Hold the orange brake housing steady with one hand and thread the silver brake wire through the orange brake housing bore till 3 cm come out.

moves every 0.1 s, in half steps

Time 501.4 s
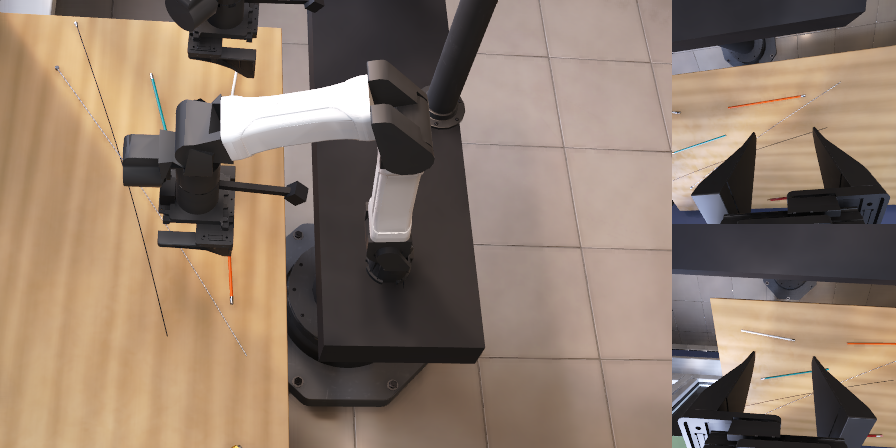C560 R511836511500600500504500400075 L504836434500600500503500400075

R500500500500500500460 L500500500500500500460
R498504492498490499460 L501506494500506500460
R495510479497476501460 L501518485500516500460
R490520465495458502473 L502530476500528500475
R489530450492442502500 L503540465500538500500
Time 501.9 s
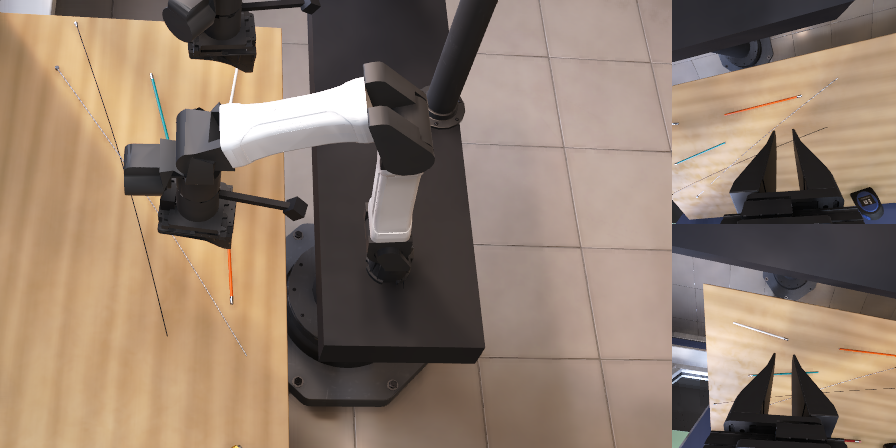C560 R509839506499600497522497402022 L505840431500600500491500400022

R487538440489432503500 L503548461500544500500
R486542435488426505500 L504552459500548500500
R487544433490426506500 L505552462500548500500
R487546431490426506500 L505550462500548500500
R489548432489426508500 L507550463500548500500
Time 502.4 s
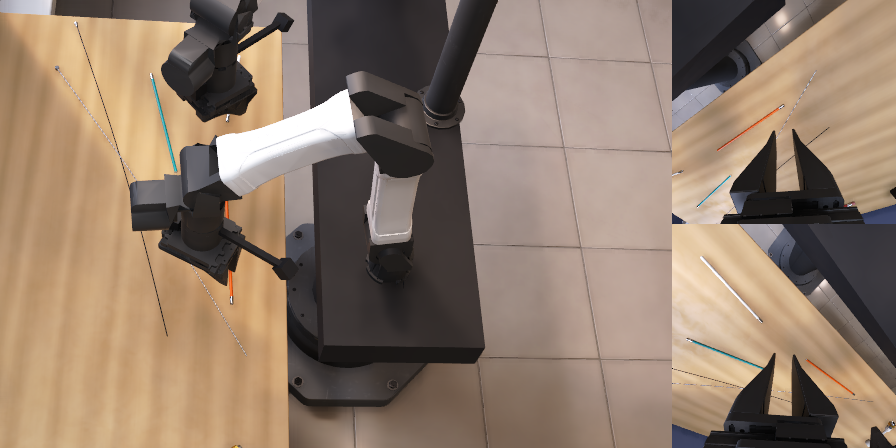C560 R506849491499599488572492431022 L506852421500600499456499410022

R490550431489426508500 L509550464500548500500
R491550429490426510500 L512548466498548499500
R495552426490426510500 L512548466498548499500
R498550428490430510500 L513546468500546500500
R502550435490434510500 L513542473500544500500
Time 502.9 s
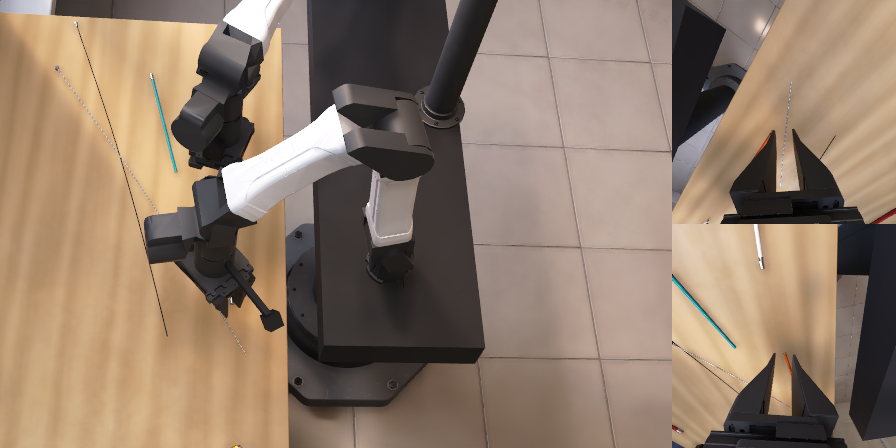C560 R505860475501598480598496483022 L508863414500600499425499434022

R503542445491444509500 L512534479501536498500
R504534456492456507500 L510526485501528498500
R505522471495472504500 L505516491500518500500
hold
L501504498
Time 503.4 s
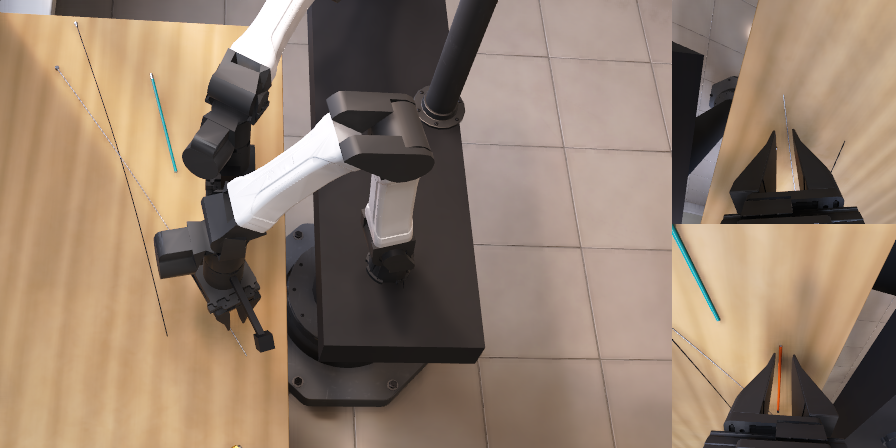C560 R505866468502597476600500509022 L510867411500600499415500447022

hold
hold
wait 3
R499514481494492499497 L497512494511500508497
R496526466488486498500 L497526489522498514500
R494530469489488499500 L496530491520498513500
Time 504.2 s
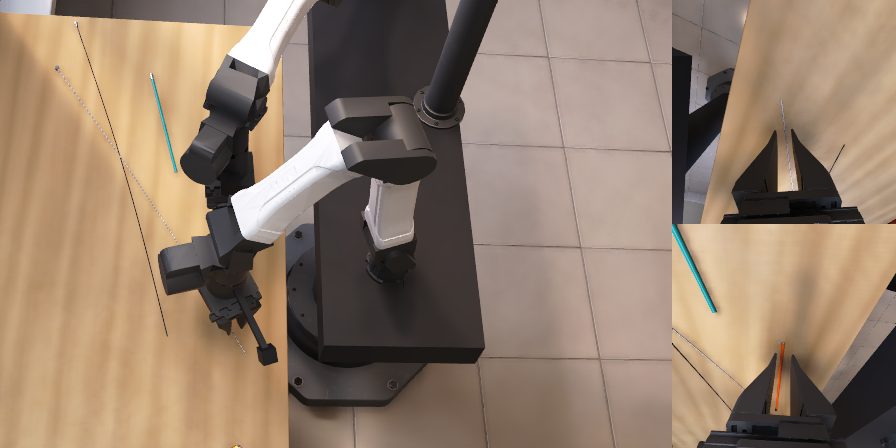C560 R505869464504596472599500514019 L510870410495600508415500447019

R500526484 L497526496511498506500
R500524496 L498524499
R500522500 L500522500
R500518500 L500520500
L499518502
hold
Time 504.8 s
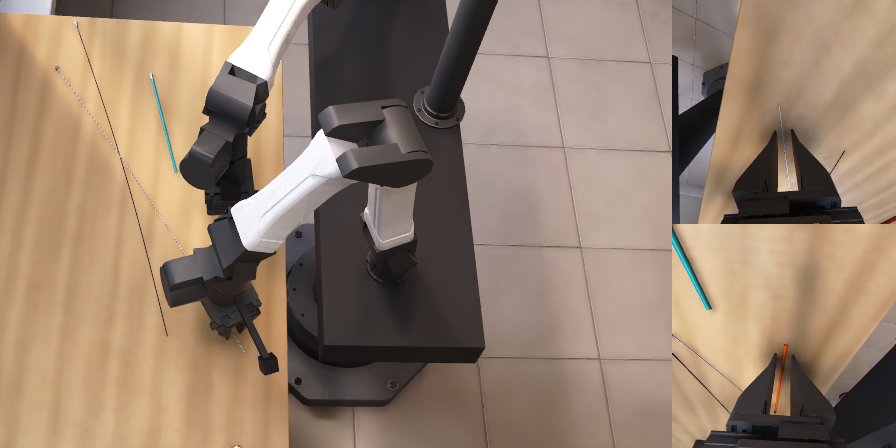C560 R505871463504595470599500515019 L510873409495599510416501446019

hold
R500516500500500500495 L495514502501502503495
hold
R503516499499500497495 L495514502501500503495
hold
R506516501502498496497 L496512503503500504497
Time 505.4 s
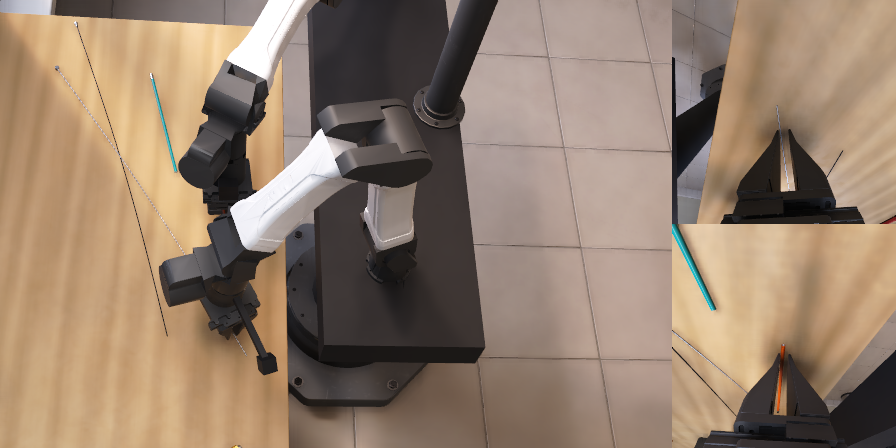C560 R504871463503595470599502515010 L510874409495599509416501446012

hold
R511516501501500494497 L494512503503500504497
R511512501 L495510504
R511502501 L496498503503502504497
R511490501501498494505 L498486504
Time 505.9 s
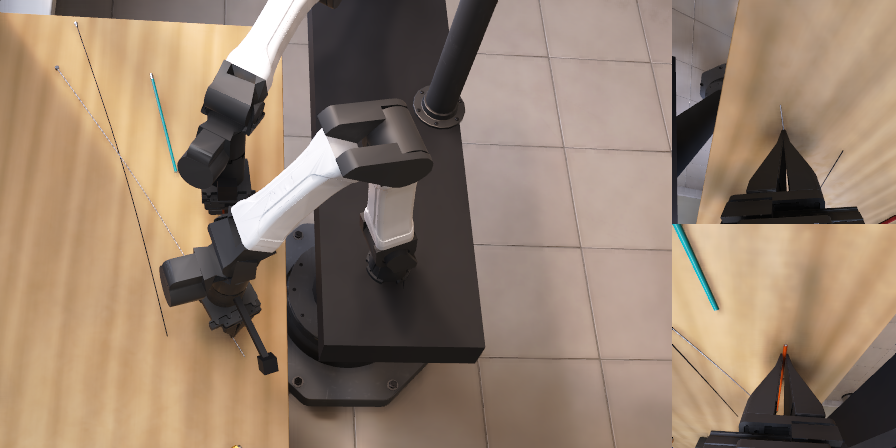C560 R504871462502595470599502515004 L509873409494599509416500446000

R500500500500500500500 L502500501500500500500
hold
hold
hold
hold
R497492496496498507500 L499496511
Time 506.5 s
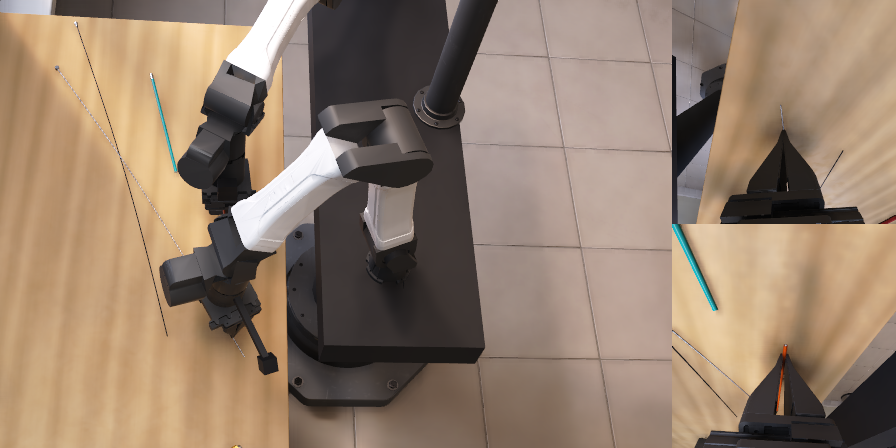C560 R504871463502595470599503515005 L509872409493599508416499446000

R496482495494494515500 L492486523
R491476491489490524500 L479478539
R490476485485488531500 L465476551
R488478480485486535500 L455480564499498502500
R488480475485486535500 L450486571
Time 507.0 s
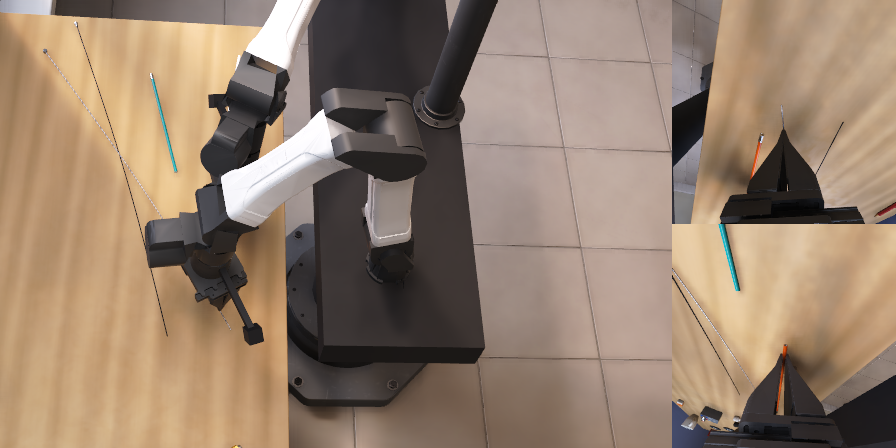C560 R502866460485591461594525522005 L502868420493599509416499445000

R487480470485486535500 L452490571499500502500
R485480465484484537500 L453490570499500502500
R484480464484484537500 L455490569
R486482467484486537500 L455490569498498504500
R486484467485486535500 L455490569
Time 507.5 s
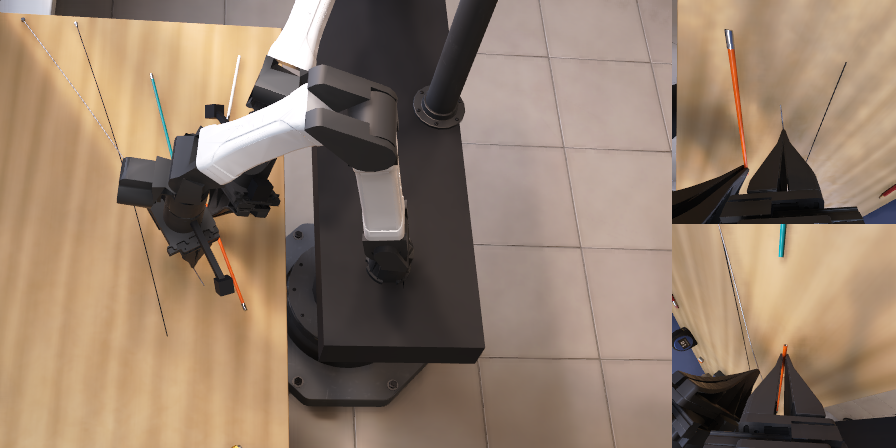C560 R498862452465578448580554528005 L491866436491599508417496445000

R485484465485486535500 L455490569
R485482460484484537500 L454490571497500501500
R483480461484484537500 L457490570
R481482464484486537500 L460490565499498502500
R481488469483486534500 L464492558499498502500
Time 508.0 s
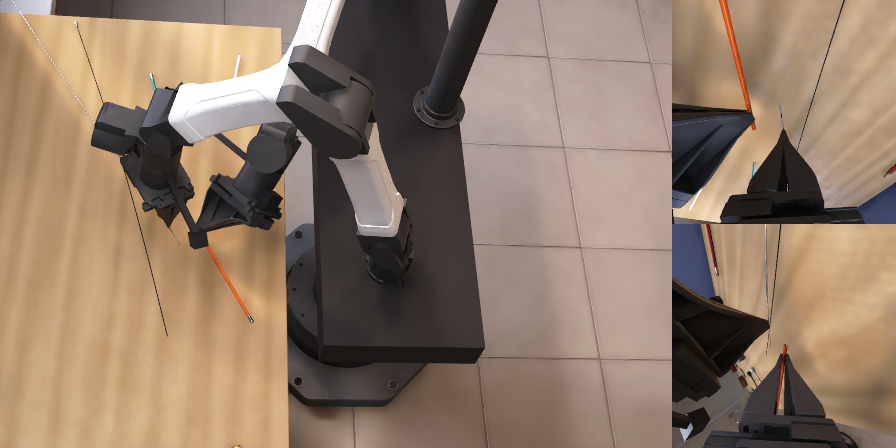C560 R494859444452559435557577528005 L481863452489599507417495445000

R481494476486488529500 L470494545
R484496480489490524500 L478494531
R480498478493494517500 L488496518
R476502478496496511500 L493498508499500502500
R482502483 L499500502
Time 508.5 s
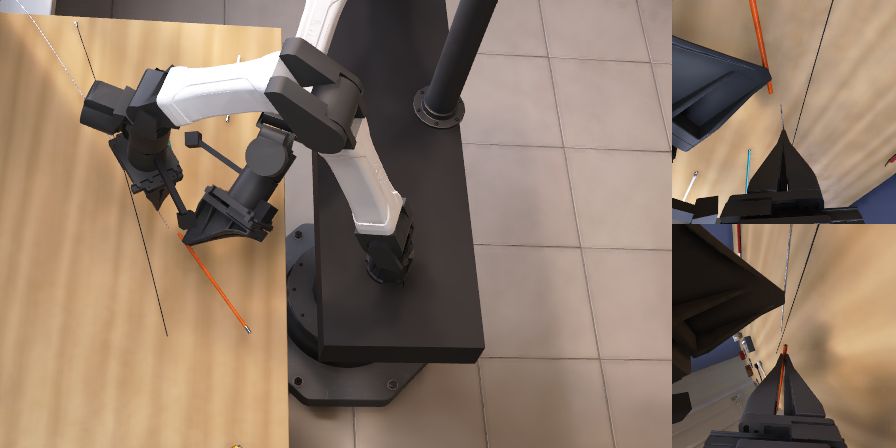C560 R490858439449547428543586526005 L477862458489599506417494445000

R490500492
hold
hold
hold
hold
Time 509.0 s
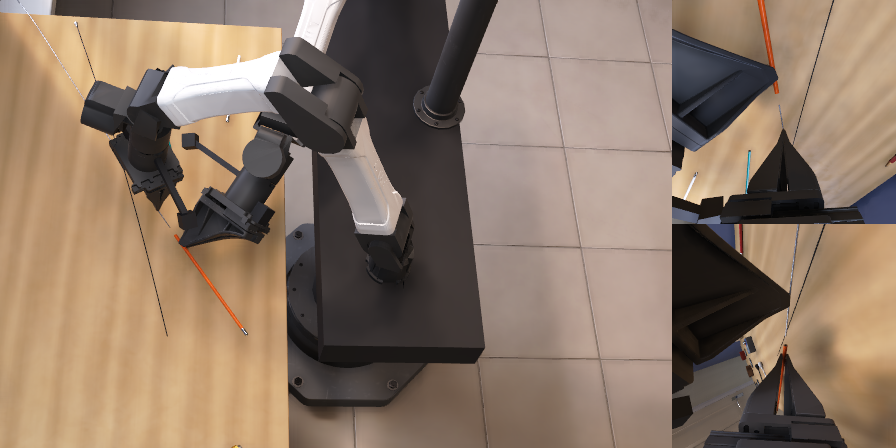C560 R489858439448547428543587526005 L477862458489599506417494445000

hold
hold
hold
hold
hold
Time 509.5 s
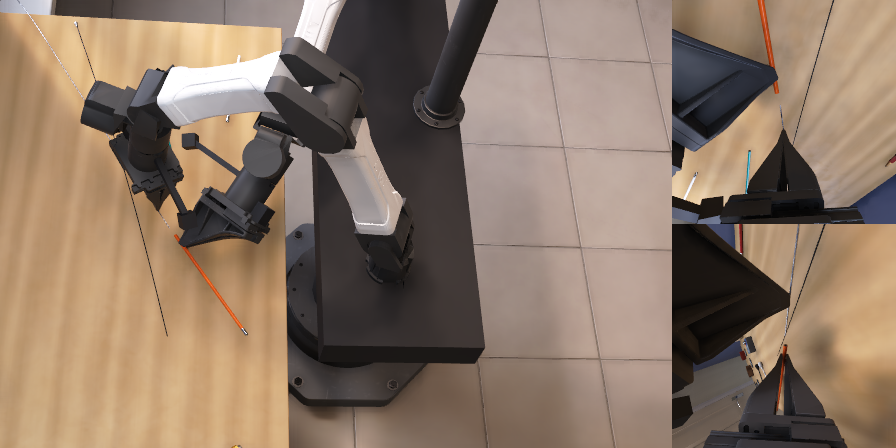C560 R489858439448547428543587526005 L477862458489599506417494445000

hold
hold
L503500495
L505500491
L508500490
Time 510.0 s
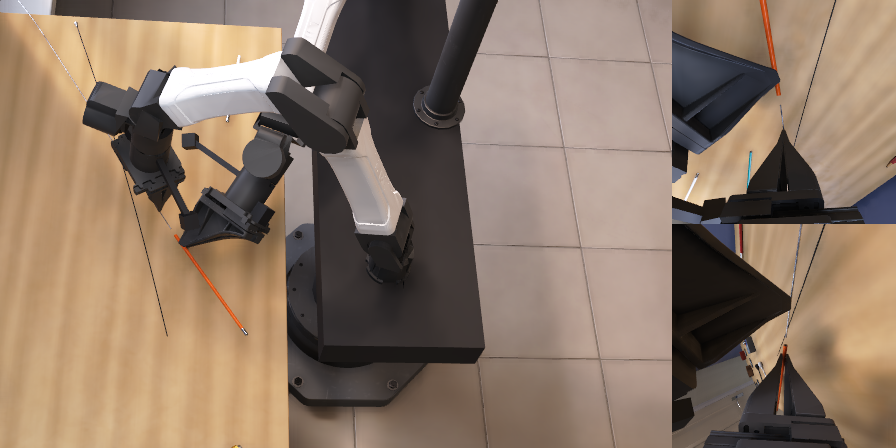C560 R489858439448547428543587526005 L478863457489599506417494444000

L508500490
hold
hold
L499498497
hold
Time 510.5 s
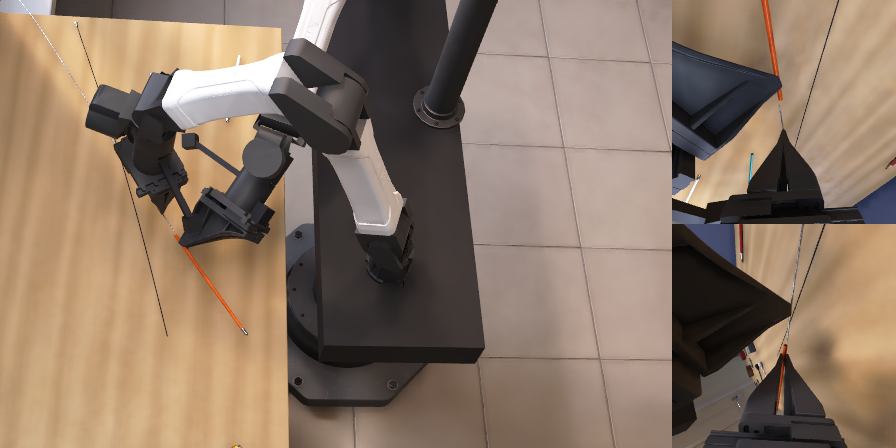C560 R489858439448547428543587526005 L479863456489599506417494444000

hold
hold
hold
hold
hold
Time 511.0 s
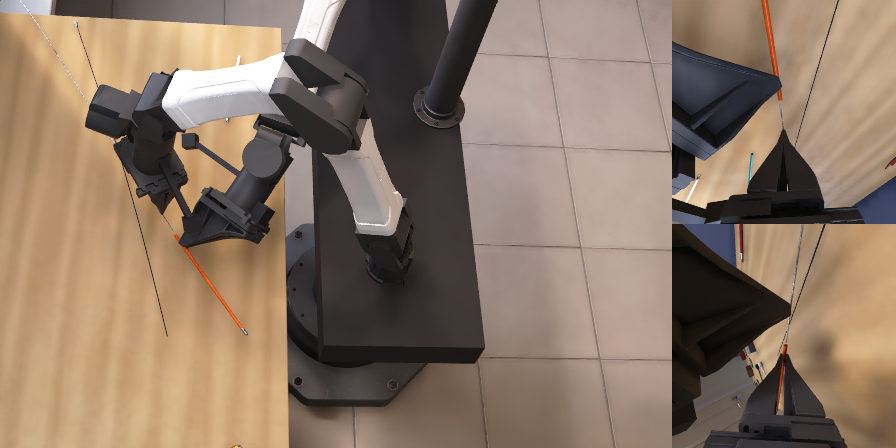C560 R489858439448547428543587526005 L479863456489599506417494444000

hold
hold
L500498496
L501498494
L501500494
L503500495
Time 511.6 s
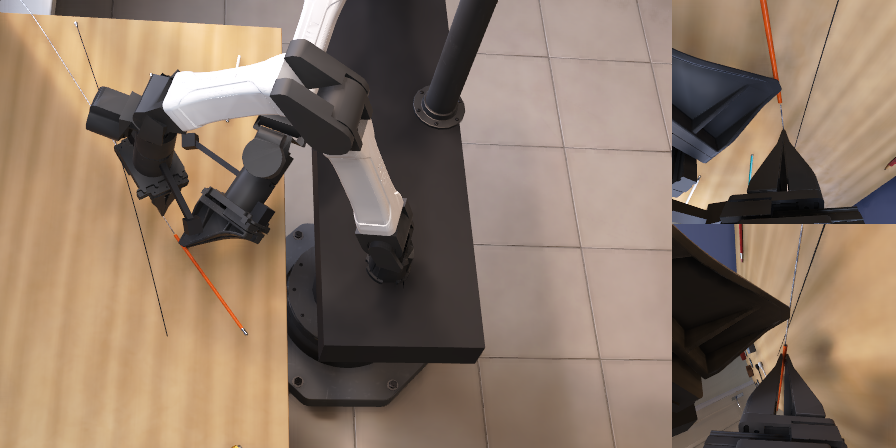C560 R489858439448547428543587526005 L479862455489599506417494444000

hold
hold
hold
L498500499500500500500
hold
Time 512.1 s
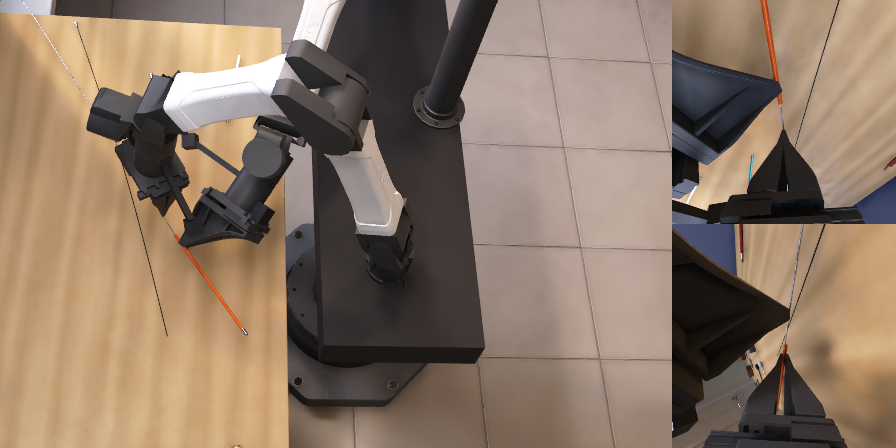C560 R489858439448547428543587526005 L479862455489599506417494444000

hold
hold
hold
hold
hold
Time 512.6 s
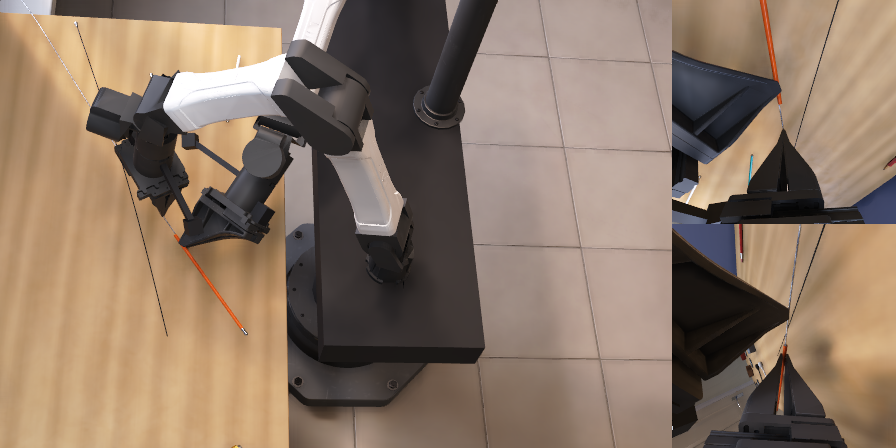C560 R489858439448547428543587526005 L479862455489599506417494444000

hold
L500502500
L497502501
hold
hold
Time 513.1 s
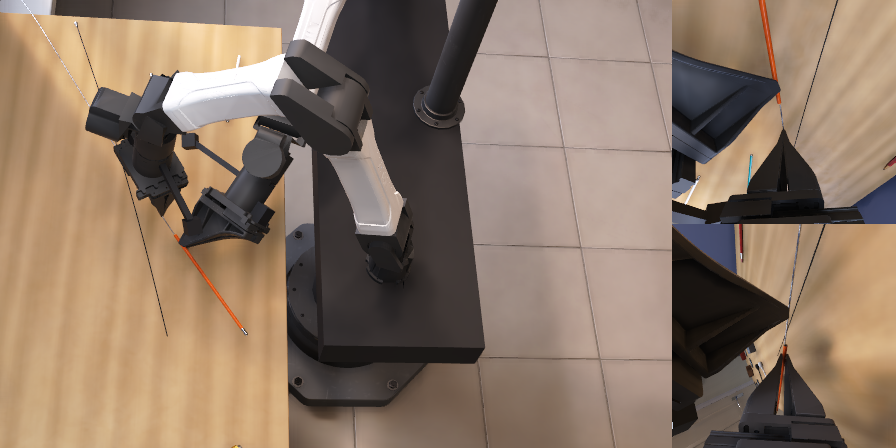C560 R489858439448547428543587526005 L479863455489599506417494444000

L500502500
hold
hold
hold
hold
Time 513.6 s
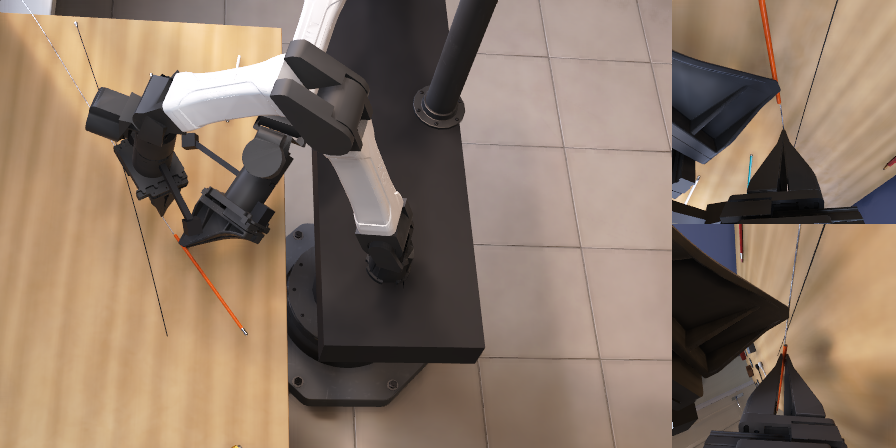C560 R489858439448547428543587526005 L479863455488599506417494444000

hold
hold
hold
hold
L501504498
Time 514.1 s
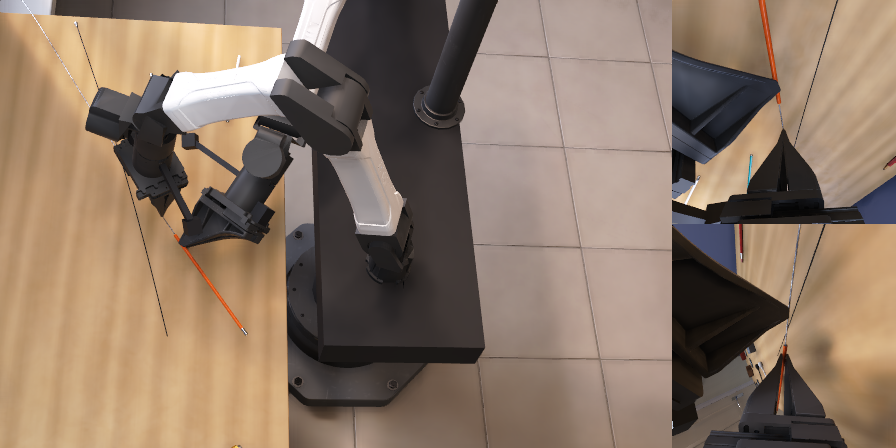C560 R489858439448547428543587526005 L479863455488599506417494444000

hold
L501504498
hold
hold
hold
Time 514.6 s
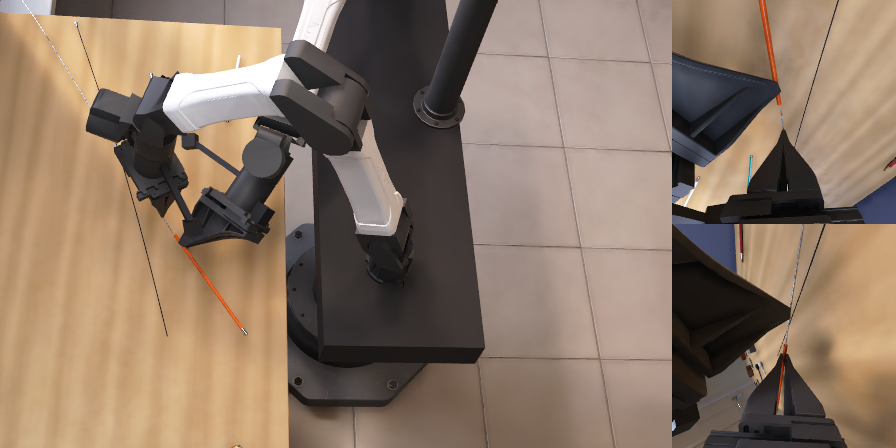C560 R489858439448547428543587526005 L479863455488599506417494444000

hold
hold
hold
hold
hold
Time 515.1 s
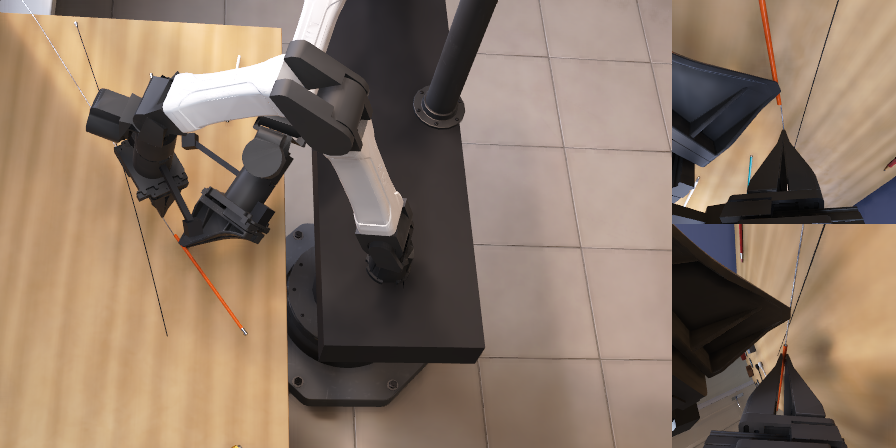C560 R489858439448547428543587526005 L479863455488599506417494444000

hold
hold
hold
hold
hold
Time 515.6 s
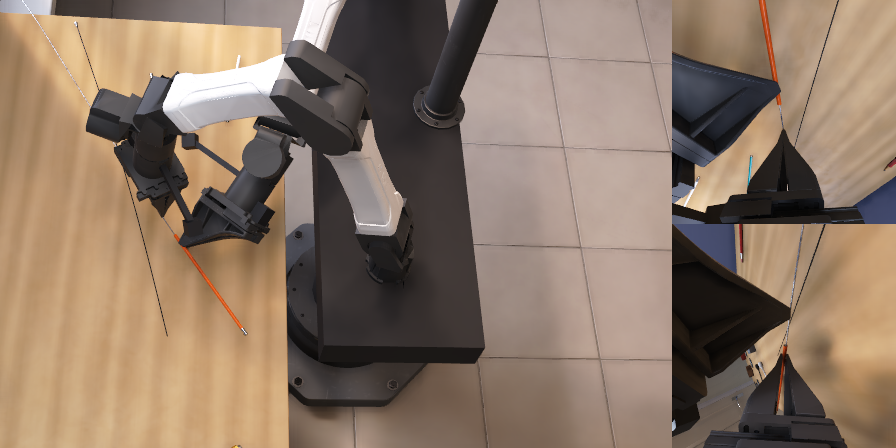C560 R489858439448547428543587526005 L479863455488599506417494444000

hold
hold
hold
hold
hold
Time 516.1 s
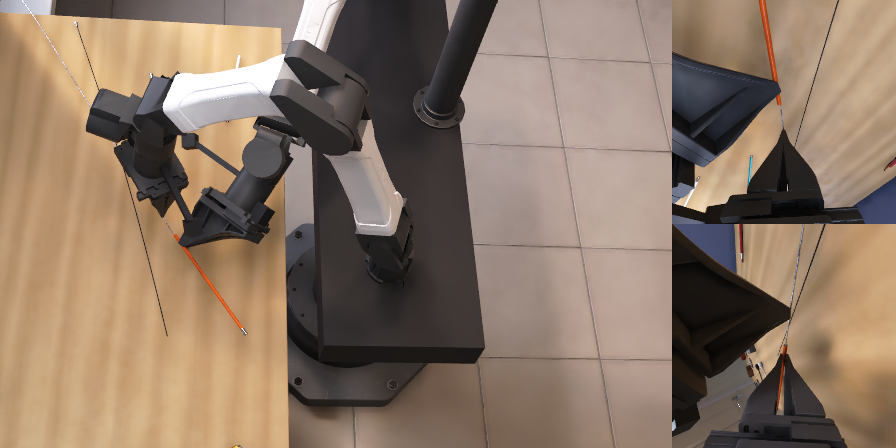C560 R489858439448547428543587526005 L479863455488599506417494444000

L502500496
L504502493
hold
L505500496
hold
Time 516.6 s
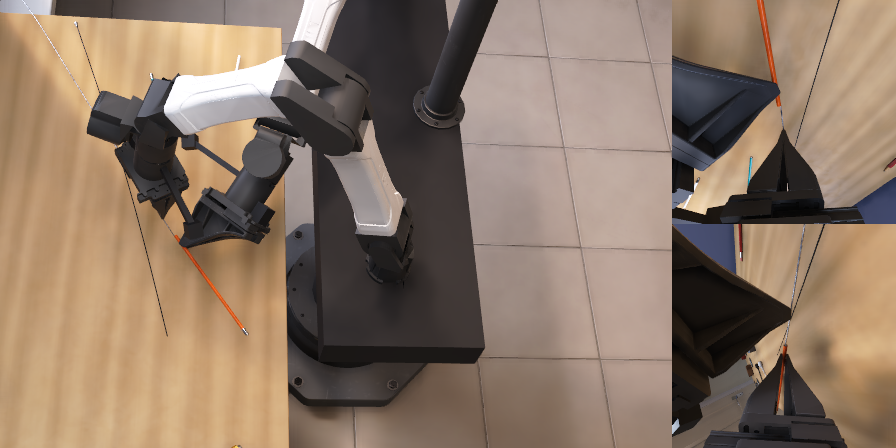C560 R489858438449547428543587526005 L479863454488599506417494444000

hold
hold
hold
hold
hold
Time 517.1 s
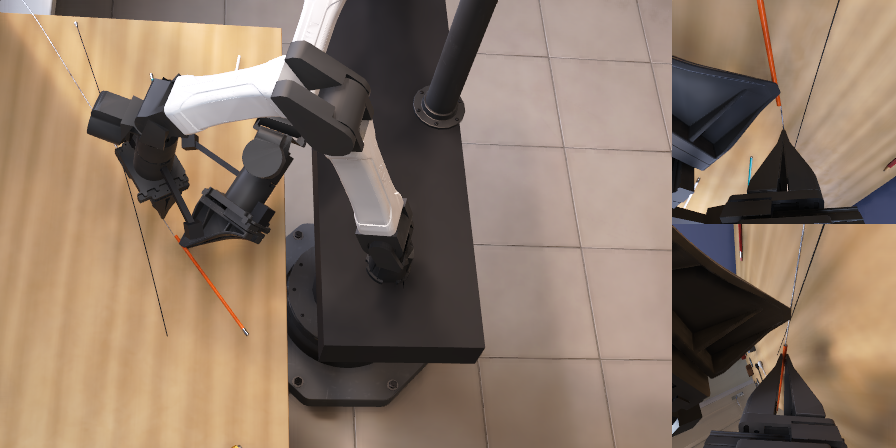C560 R489858438449547428543587526005 L479863454488599506417494444000

hold
hold
hold
L505498498
hold
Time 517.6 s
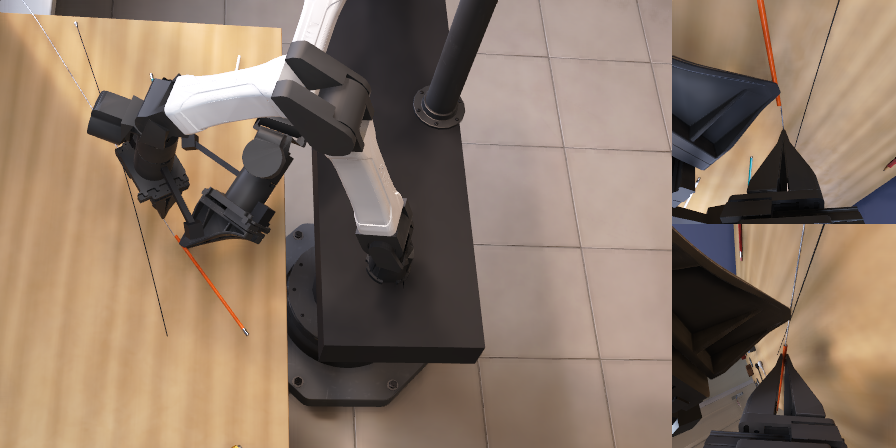C560 R489858438449547428543587526005 L479863454488599507417494444000

L505498498
hold
hold
hold
hold
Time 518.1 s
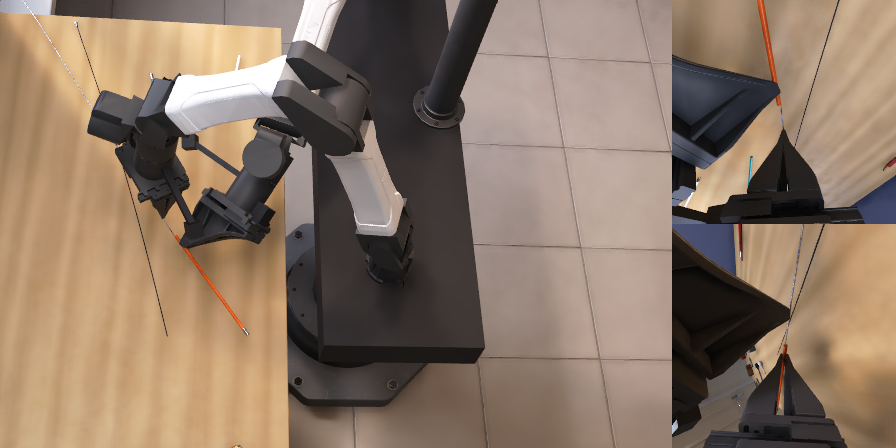C560 R489858438449547428543587526005 L479863454488599507417494444000

hold
hold
hold
hold
hold
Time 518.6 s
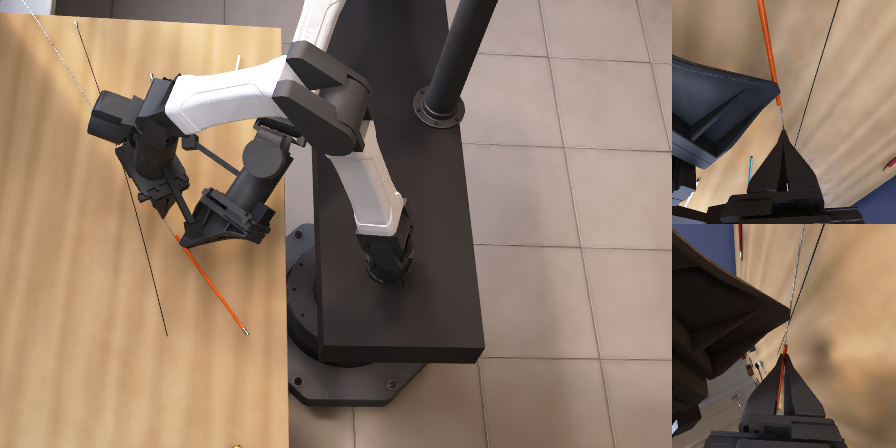C560 R489858438449547428543587526005 L479863454488599507417494444000

L508500498
L510500499
L510500499
hold
hold
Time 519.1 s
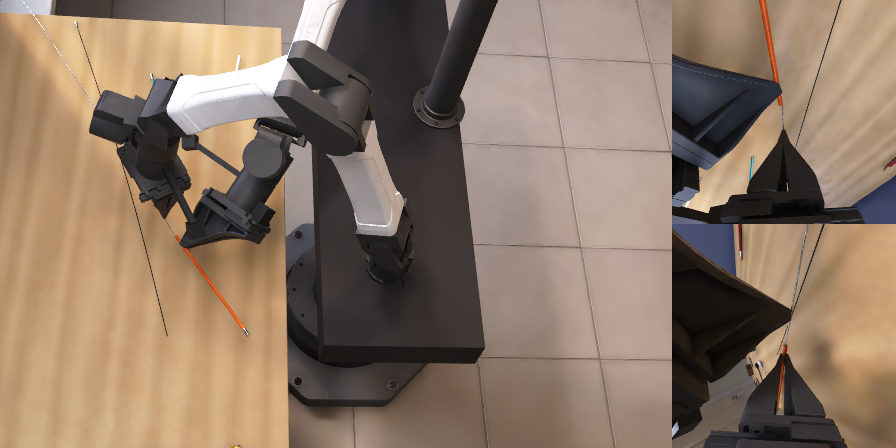C560 R489858438449547428543587526005 L480863455488599507417493444000

hold
hold
hold
hold
hold
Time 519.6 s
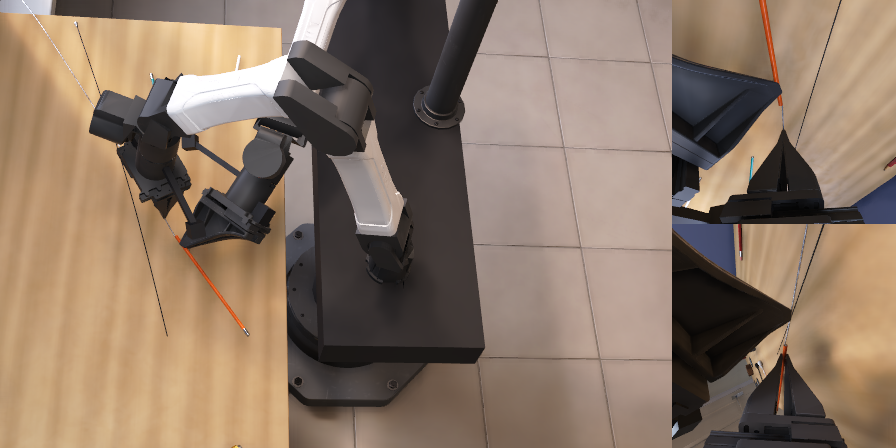C560 R489858438449547428543587526005 L480863455488599507417493445000

hold
hold
L507500499
L509500500
hold
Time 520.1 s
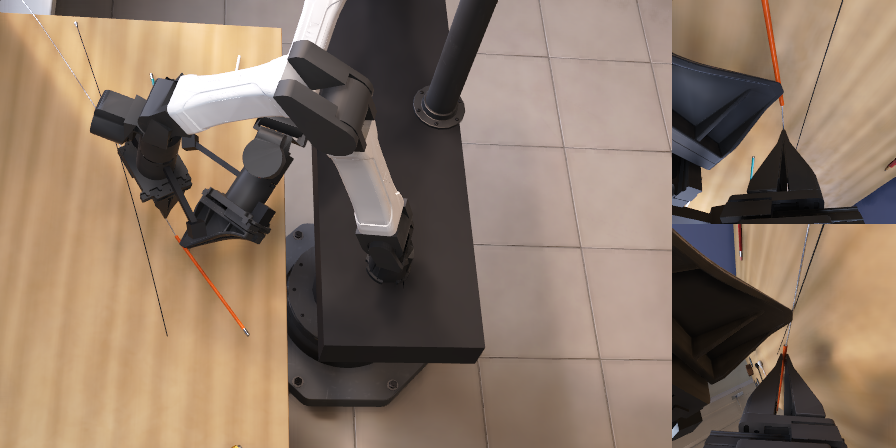C560 R489858438449547428543587526005 L480863455488599507417494444000

hold
hold
hold
hold
hold
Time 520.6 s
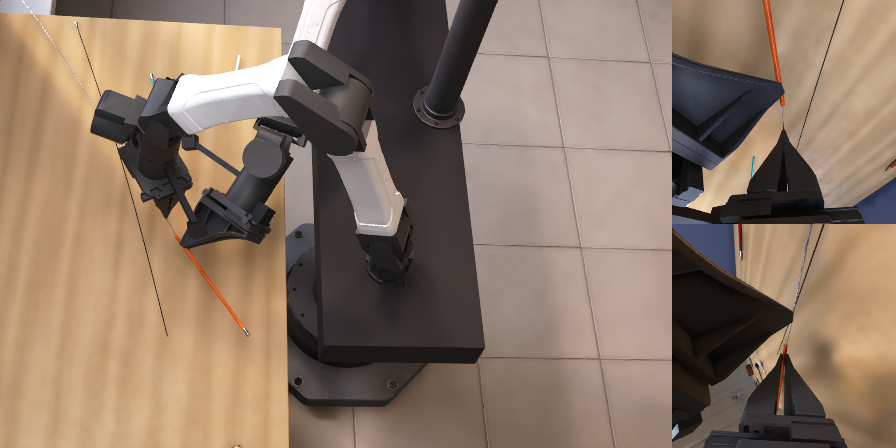C560 R489858438449547428543587526005 L480863455488599507417494445000

hold
hold
hold
L505500496
L507498492
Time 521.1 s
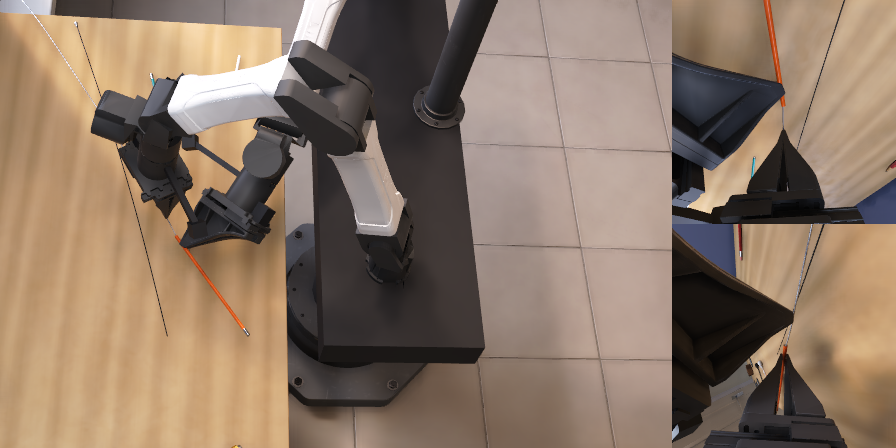C560 R489858438449547428543587526005 L481863454488599507417494444000

hold
hold
hold
hold
hold
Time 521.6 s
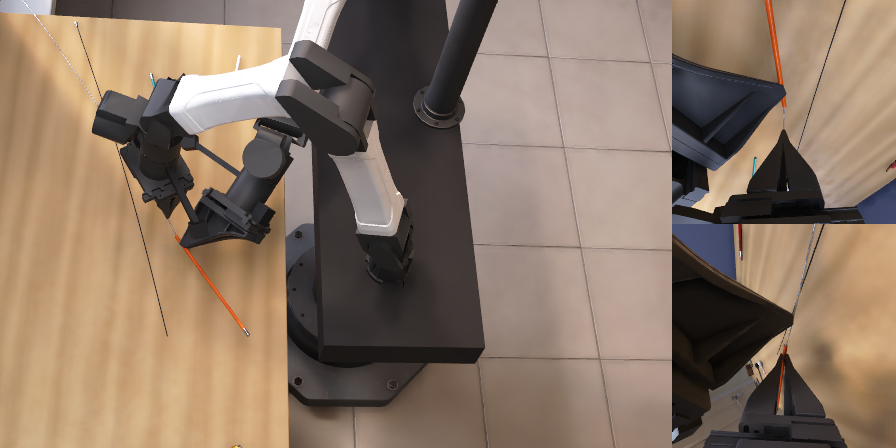C560 R489858438449547428543587526005 L481863454488599506417494444000

hold
hold
hold
hold
L507498488
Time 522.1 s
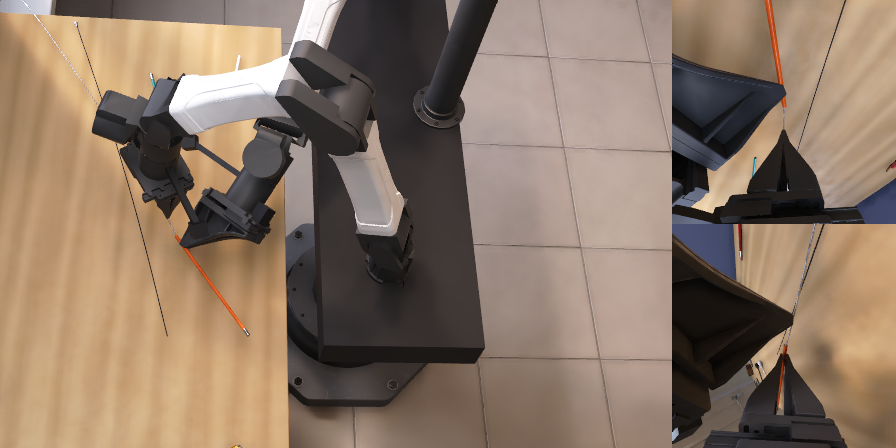C560 R489858438449547428543587526005 L481863454488599507417494444000

L511498476
L514498467
L514498467
L513498477
hold
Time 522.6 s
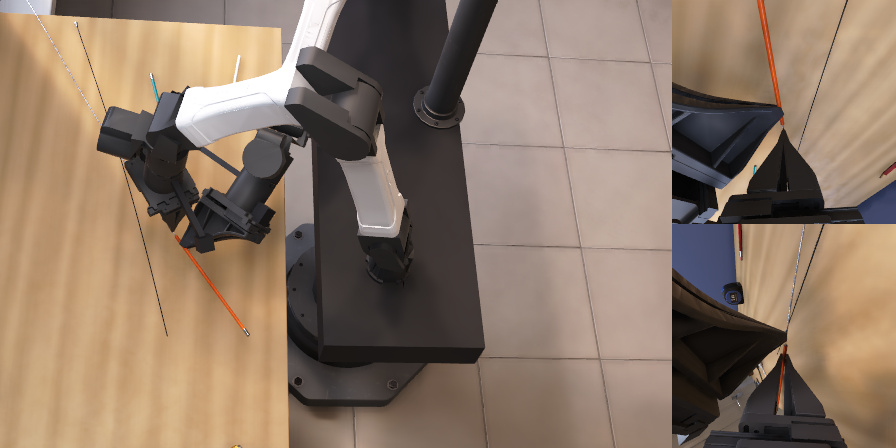C560 R489858438449547428543587526005 L483863448488599506417494444000

hold
hold
hold
hold
hold
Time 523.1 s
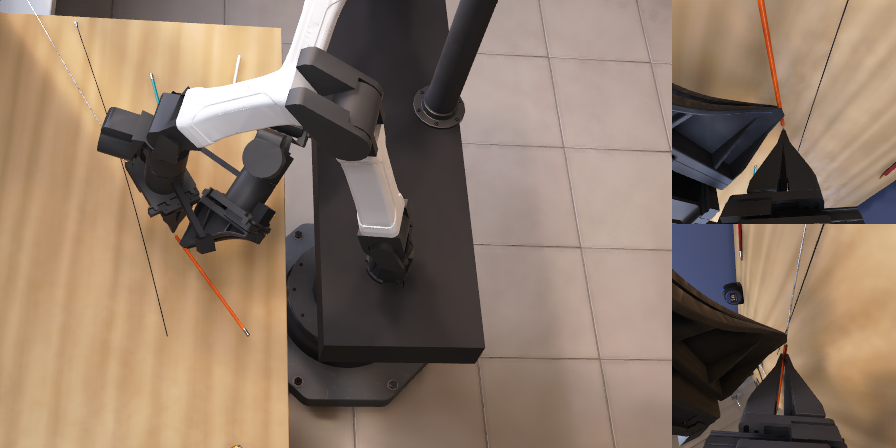C560 R489858438449547428543587526005 L483863448489599506417494444000

hold
hold
hold
hold
hold
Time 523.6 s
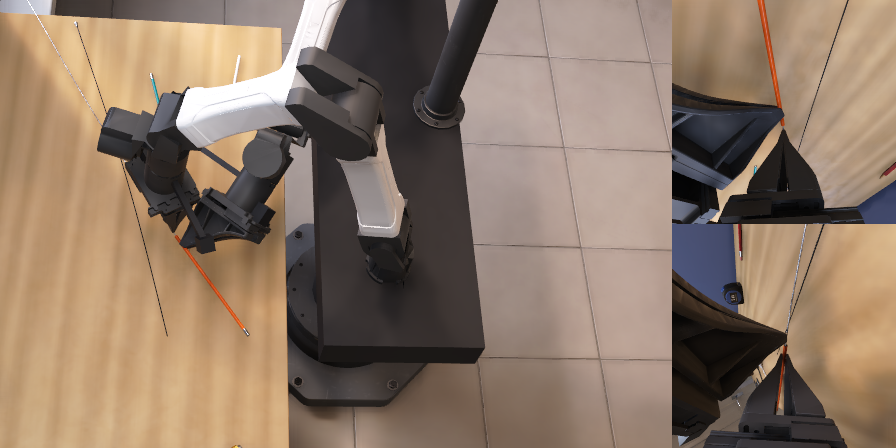C560 R489858438449547428543587526005 L483863448489599506417494444000

hold
hold
hold
hold
hold
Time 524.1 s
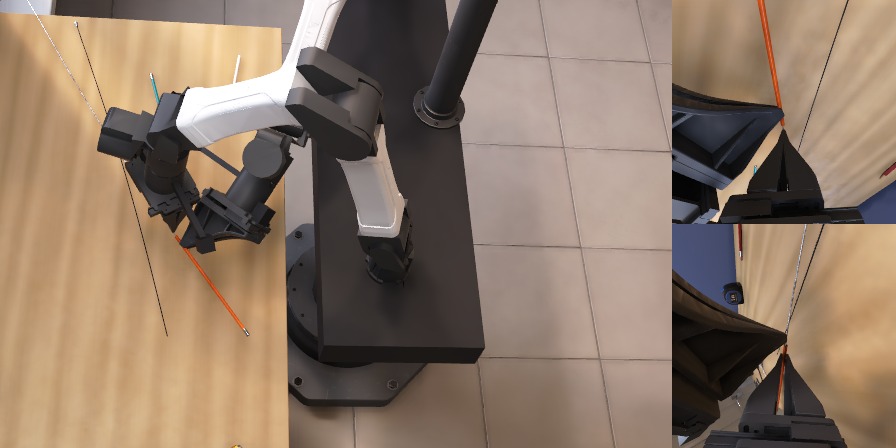C560 R489858438449547428543587526005 L483863448489599506417494444000

hold
hold
hold
hold
hold
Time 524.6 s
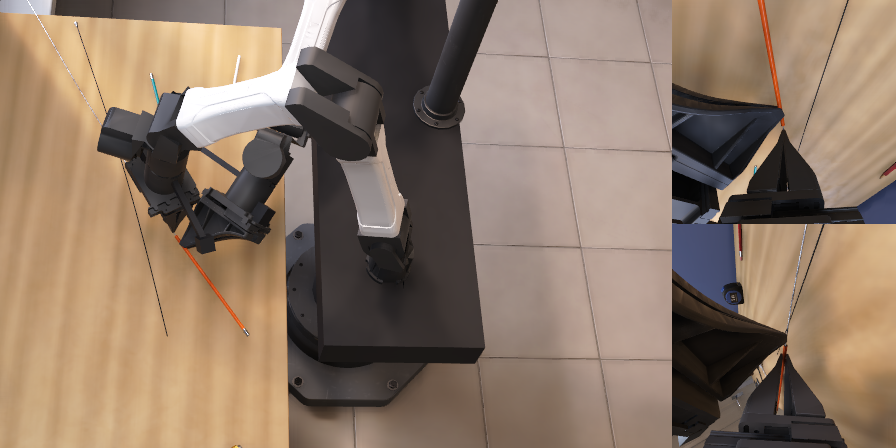C560 R489858438449547428543587526005 L483863448489599506417494444000

hold
hold
hold
hold
hold
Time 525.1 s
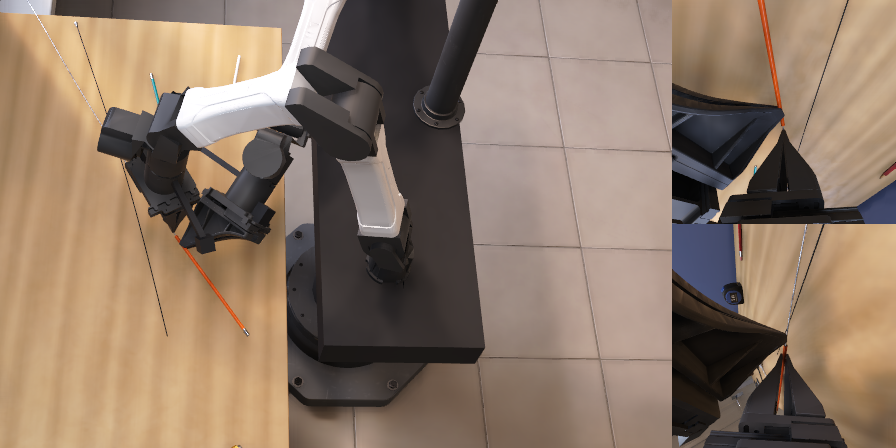C560 R489858438449547428543587526005 L484863448489599506417494444000

hold
hold
hold
hold
hold
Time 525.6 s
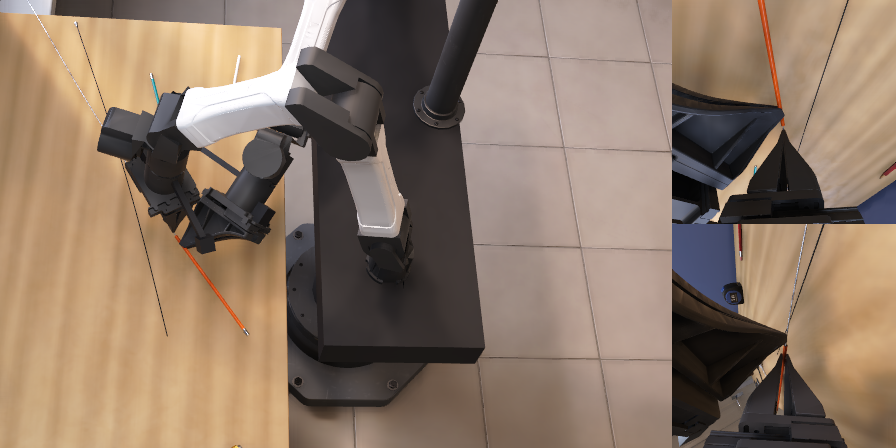C560 R489858438449547428543587526005 L484863448489599506417494444000

hold
hold
hold
hold
hold
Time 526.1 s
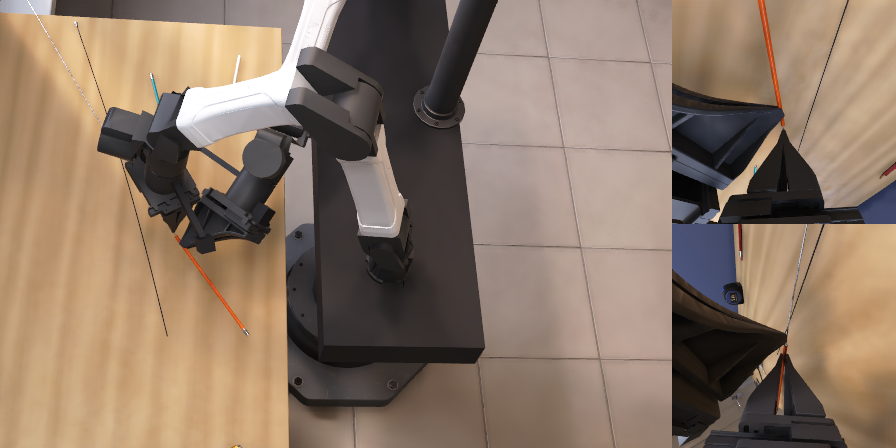C560 R489858438449547428543587526005 L484863448489599506417494444000

hold
hold
hold
hold
hold
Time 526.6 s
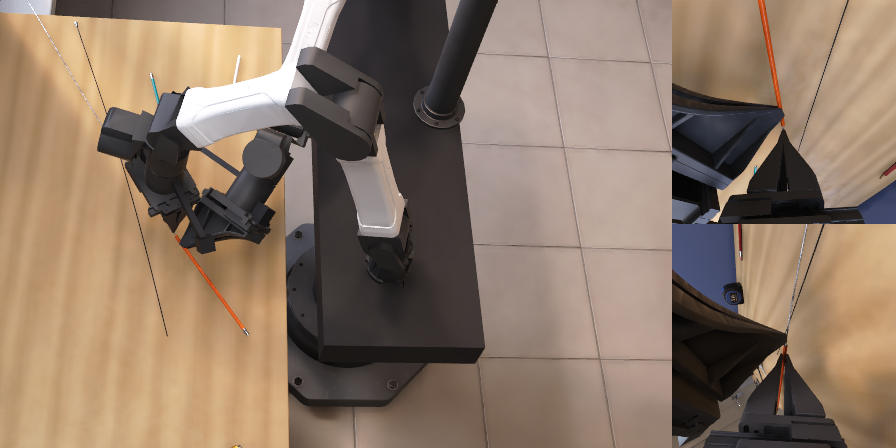C560 R489858438449547428543587526005 L484863448489599506417494444000

L500498500500500500513
hold
hold
hold
hold
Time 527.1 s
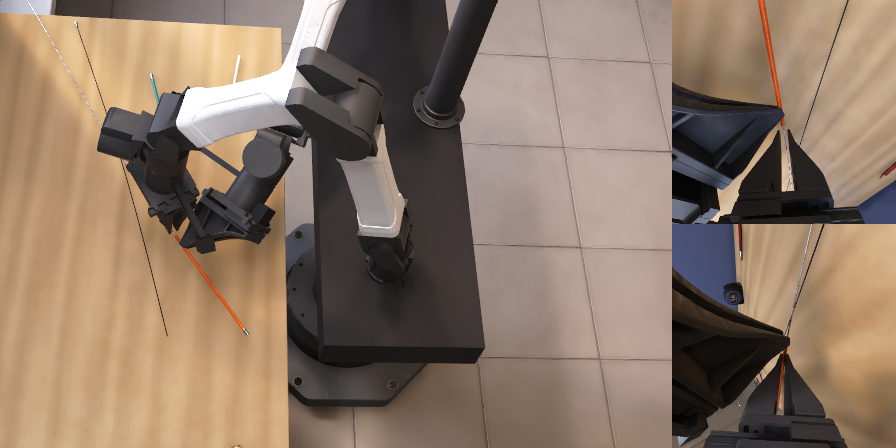C560 R489858438449547428543587526005 L483863448489599506417494444013

hold
L498502504500500500513
L487510520
L473522540501500503500
L459530566
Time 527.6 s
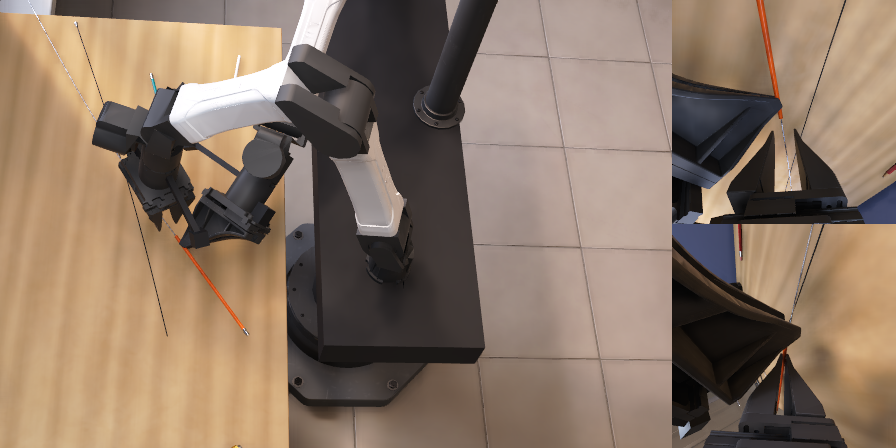C560 R489858438449547428543587526005 L480865453488599506417493444026

L449532584500500504500
L441526595500500504500
L439520594500500504500
L450512575
L467508552499500502500
